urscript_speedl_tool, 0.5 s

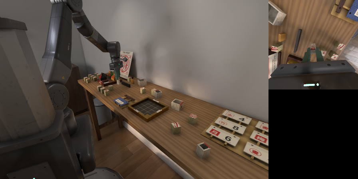R -143 302 913, 0 100 0, -45 0 -89, 17. Base. Camera 396, -2 41 91, 100 6 0

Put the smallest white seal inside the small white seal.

speedl(in_tool([0.212, 0.132, -0.039, 0.01, -0.01, -0.29]), a=5)
rq_move(255)
set_base([0.000, 0.000, 0.000])
